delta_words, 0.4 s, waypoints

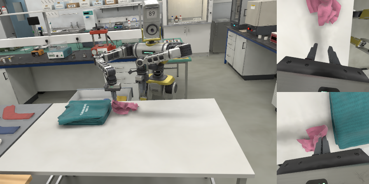R -228 646 1296, 0 100 -1, -99 0 13, 2. L -15 591 1295, 0 100 0, 49 0 87, 36. Base. Camera 1571, -4 42 91, 100 8 0

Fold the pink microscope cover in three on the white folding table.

R left 12 up 4 away 4 ccw 17 close 2 L left 16 down 5 near 4 cw 2 B500500500
